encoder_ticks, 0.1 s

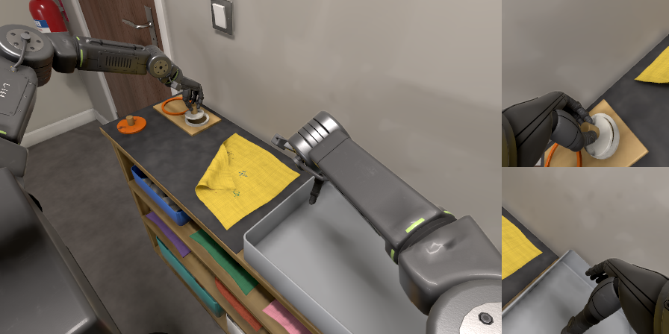R joints 117 38 -110 107 -106 68 -106, 557 -113 961, 0 0 -100, 100 0 0, 81, tips 13 -10 103, 18 89 104, 3 90 105, -11 90 102, -24 88 86. L joints -57 126 34 75 111 -33 10, 623 433 875, -1 0 -100, -100 0 1, 14, tips 13 -27 104, 18 -51 105, 3 -56 105, -10 -48 102, -23 -50 92. Torso joints 602. Base. Camera 154 -286 1402, 52 50 -69, 71 -71 1
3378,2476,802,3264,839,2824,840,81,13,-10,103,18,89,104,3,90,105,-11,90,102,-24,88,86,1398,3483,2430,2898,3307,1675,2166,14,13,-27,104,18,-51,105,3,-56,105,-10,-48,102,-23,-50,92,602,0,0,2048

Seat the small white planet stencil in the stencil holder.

3379,2476,802,3265,840,2824,840,81,13,-10,103,18,89,104,3,90,105,-11,90,102,-24,88,86,1369,3493,2452,2857,3330,1675,2136,0,14,-43,98,17,-43,102,4,-48,103,-10,-48,102,-23,-50,92,602,0,0,2048
